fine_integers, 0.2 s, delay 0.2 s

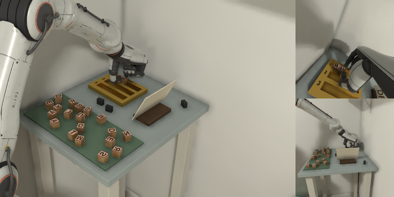R 776 113 25, 9 12 -99, 98 -19 6, 9, tips 25 45 154, 25 89 157, 9 61 102, -14 57 88, -31 56 80. Camera -270 -539 769, 74 38 -55, 49 -87 6
77616,11257,2531,-23885,-19719,-2262,875,2473,4500,15405,2495,8869,15714,888,6140,10222,-1408,5686,8836,-3076,5616,8021

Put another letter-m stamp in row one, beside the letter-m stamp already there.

77621,11197,3116,-23888,-19717,-2262,896,2477,4522,15500,2494,8855,15705,867,6141,10491,-1408,5742,9391,-3029,5648,8346
